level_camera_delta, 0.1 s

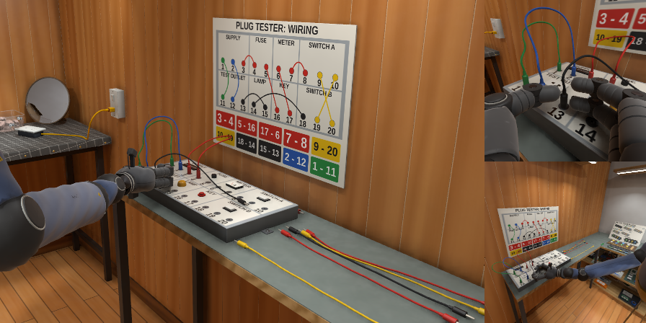R -245 473 1405, 28 14 95, 96 0 -28, 13, tips 0 -19 159, 15 17 160, -15 17 160. Base. Camera 546, 0 30 95, 100 -1 0

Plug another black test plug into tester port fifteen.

R497492491500500500501t500500500i500500500m500500500 B500500500
